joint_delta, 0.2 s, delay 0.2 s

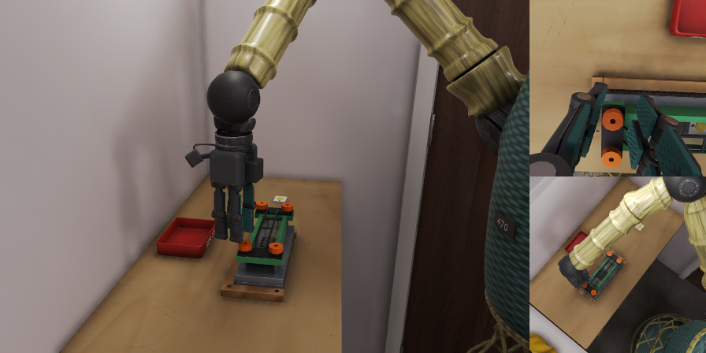R joints 142 20 33 116 -48 -49 80, 643 -91 1001, 1 1 -100, -44 -90 -1, 34. Torso joints 609. Camera 631 663 1364, -5 -94 -34, -100 5 1

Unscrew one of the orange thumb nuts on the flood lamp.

R488493494505488520511500
